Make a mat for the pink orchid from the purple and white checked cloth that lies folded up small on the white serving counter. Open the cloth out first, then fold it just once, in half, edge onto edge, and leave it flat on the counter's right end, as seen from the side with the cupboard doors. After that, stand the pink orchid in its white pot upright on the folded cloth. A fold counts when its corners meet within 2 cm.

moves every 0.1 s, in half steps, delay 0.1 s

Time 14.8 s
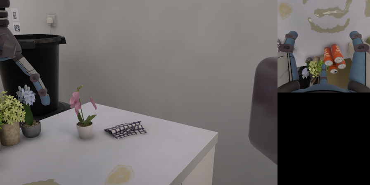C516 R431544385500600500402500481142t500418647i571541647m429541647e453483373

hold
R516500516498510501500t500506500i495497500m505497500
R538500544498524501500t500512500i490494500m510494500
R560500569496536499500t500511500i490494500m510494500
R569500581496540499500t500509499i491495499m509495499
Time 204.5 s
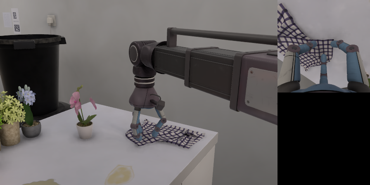C516 R504590446500600499400500503045t500470646i526515646m474515646e516528425

hold
hold
R497500499
R493500498
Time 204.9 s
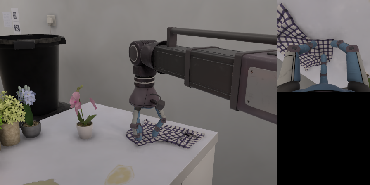C516 R504590446500600499400500503045t500470646i526515646m474515646e516528425

hold
hold
hold
hold
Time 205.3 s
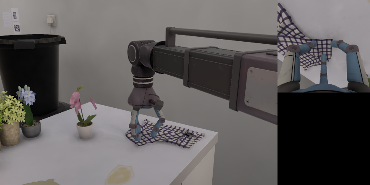C516 R503590446500600499400500503045t500470646i526515646m474515646e515528425

R500504500
R500514500e500514500
R500526500e500526500
R500528500e500528500
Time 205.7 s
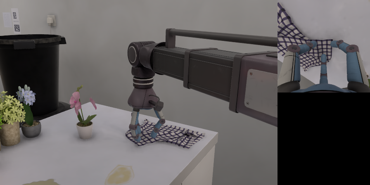C516 R503592446500600499400500503045t500470646i526515646m474515646e515530425

R500520500e500520500
hold
hold
Rt500501500i499500500m501499500
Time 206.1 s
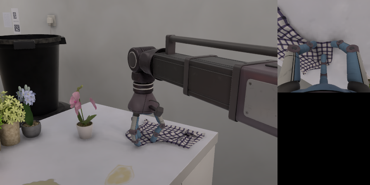C516 R503594446500600499400500503045t500470646i526515646m474515646e515533424

Rt500506499i493496498m507496498
Rt500510497i487493496m513493496
Rt500511496i486492494m514492494
Rt500506499i493496498m507496498
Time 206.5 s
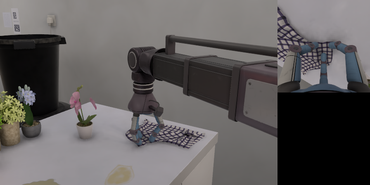C516 R503594446500600499400500503019t500480643i514508642m486508642e515533424

Rt500491503i510506504m490506504
hold
hold
Rt500496501
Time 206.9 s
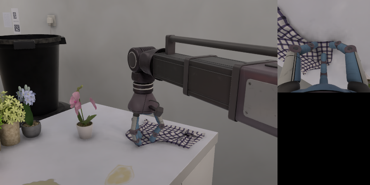C516 R503594446500600499400500503039t500472646i523513646m477513646e515533424

Rt500497501i504502501m497502501
Rt500497501m497502501
Ri504502501m496502501
R499500503t500504501i497499501m503498501
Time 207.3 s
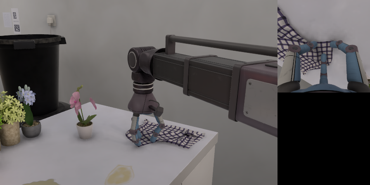C516 R503594446500600499400500503041t500471646i525514646m476514646e515533424

R497500505t500504500
R496500508t500505500i496498500
R495502510t500506500i495497500m505497500
R497502509m505498500
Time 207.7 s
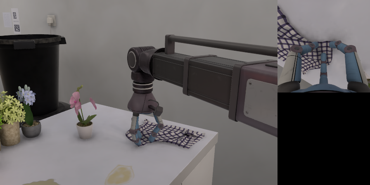C516 R502594447500600499400500503032t500477647i521512646m480511646e514533425

R497502509t500505500i496498500m504498500
R497502509t500505500i496498500m504498500
R495502510t500505500i496498500m504498500
R494500508t500505500i496498500m503498500
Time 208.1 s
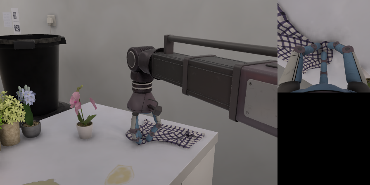C516 R502594448501600499400501503020t500483646i517509646m485509646e514533427

R494500508498500501500t500504500i496498500m503497500
R494500508t500504500m503498500
R497500509t500504500i496498500m503498500
R496500508t500504500m503498500
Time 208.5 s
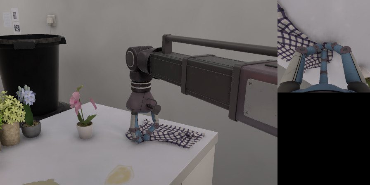C516 R501594449500600498400501503011t500488646i512507646m489507646e513533428

R496500508499500498500t500504500i496498500m503498500
R494502508t500505500i496498500m504497500
R494500508t500505500i496498500m504498500
R496500508t500501500i496498500m504498500
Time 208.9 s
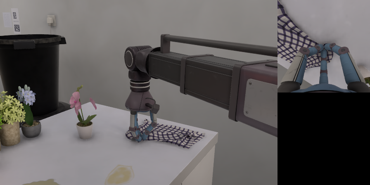C516 R501594450501600498400502503004t500491647i510505647m491505647e512533430

R496502508498500501500t500500499i495498500m505497500
Rt500500499i499500499
Rt500507497i494498496m506497496
Rt500512495i487495493m511494493
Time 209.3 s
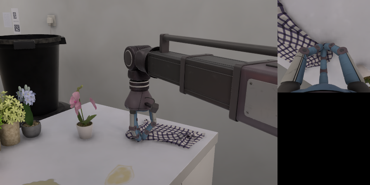C516 R501594451501600497400501503003t500490647i509504646m493504647e512533431

Rt500516492i482491489m516491488
hold
hold
R498498501
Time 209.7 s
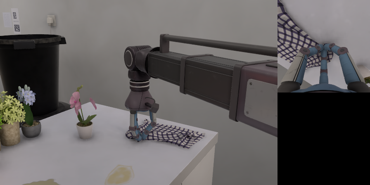C516 R501594451501600497400502503003t500491647i509504646m493505647e512533431

R498488501e499486498
R498476501e499474498
R498470501e500470500
R500478500e500478500
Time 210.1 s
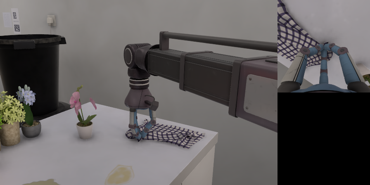C516 R500590451501600497400501503002t500491647i509504646m493505647e512529431

hold
hold
hold
R502498508494508506500
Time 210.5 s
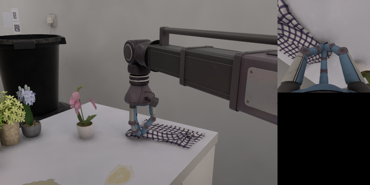C516 R500590451501600497400501503002t500491647i509504646m493505647e512528431

R503498516485516511500
R505496522480522517500
R505494522478524518500
R506490519478524518500
